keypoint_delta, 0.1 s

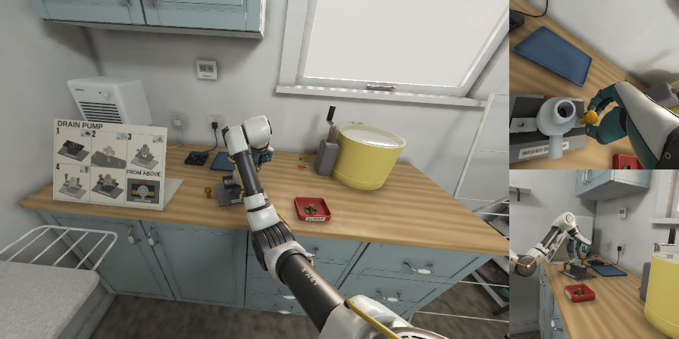R 26 380 586, -1 100 -1, 24 1 97, 20, tips 13 28 124, 24 64 125, 6 63 124, -10 40 61, -21 40 55. Base. Head -32 28. Camera 504, 3 55 83, 100 -5 0

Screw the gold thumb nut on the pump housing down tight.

R498499500495500521510500481t503510497i499496498m500496498r500500499l500500499 B500500500
